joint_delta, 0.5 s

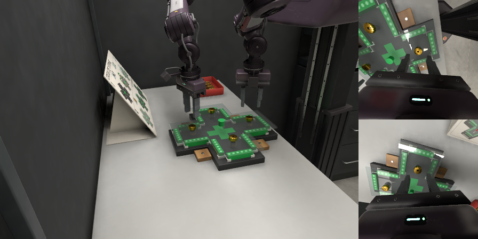R joints 71 31 -97 98 -75 -18 -32, 414 -98 124, -1 0 -100, 14 -99 0, 44. L joints 78 -8 -117 111 -71 -20 -96, 199 -54 123, 0 0 -100, -82 57 0, 44. Torso joints 910. Base. Camera 747 624 511, -32 -82 -46, -92 39 -6

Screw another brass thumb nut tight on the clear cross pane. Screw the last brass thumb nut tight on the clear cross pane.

R651579401665518580589500 L633554522638517574564500 B500500500
